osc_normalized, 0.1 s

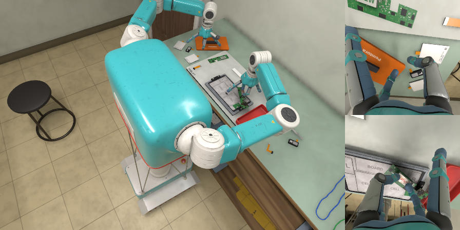R 484 -42 68, -1 -1 -100, -47 -88 1, 20, tips 0 -16 122, 83 0 119, 0 17 123, -78 0 121. L 496 351 62, 0 0 -100, -58 -81 0, 31, tips 0 22 123, 96 0 109, 0 -22 123, -96 0 108. Base. Camera -171 -426 889, 27 44 -85, 88 -48 3

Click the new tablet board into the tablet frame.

[0.000, -0.058, 0.005, -0.001, 0.001, -0.109, 0.92, 0.000, 0.000, 0.000, 0.000, 0.000, 0.000, 0.000, 0.000, 0.000, 0.000, 0.000, 0.000, 0.036, -0.044, 0.002, 0.001, 0.005, -0.105, 0.51, 0.000, 0.000, 0.000, 0.000, 0.000, 0.000, 0.000, 0.000, 0.000, 0.000, 0.000, 0.000, 0.000, 0.000, 0.000]
